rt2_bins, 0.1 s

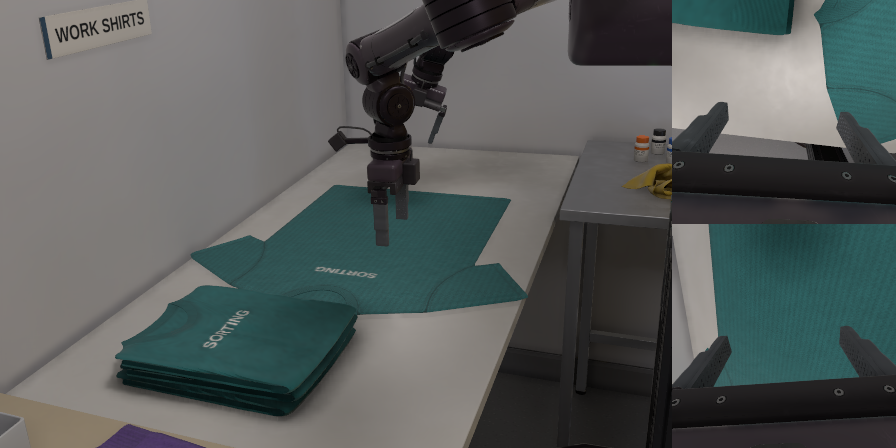R 517 -309 223, 35 -2 -94, -93 -14 -35, 110. L 391 266 215, 0 0 -100, 0 -100 0, 110. Base. Camera 57 1403 687, 33 -87 -37, -94 -34 -6

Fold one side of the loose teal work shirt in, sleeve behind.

0 116 106 132 128 140 123 0 128 128 128 128 128 128 0 128 128 128
